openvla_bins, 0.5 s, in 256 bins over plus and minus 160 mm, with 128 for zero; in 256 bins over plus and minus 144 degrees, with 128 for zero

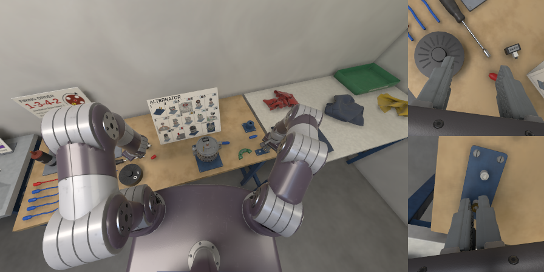R 395 82 956, -1 53 85, -64 -65 40, 9. L -344 77 730, -48 21 86, 51 -72 46, 52. Base. Head 0 58. Camera 882, 0 -53 -85

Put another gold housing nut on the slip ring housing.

122 109 96 128 125 123 0 128 128 128 128 128 128 142 128 128 128 128 128
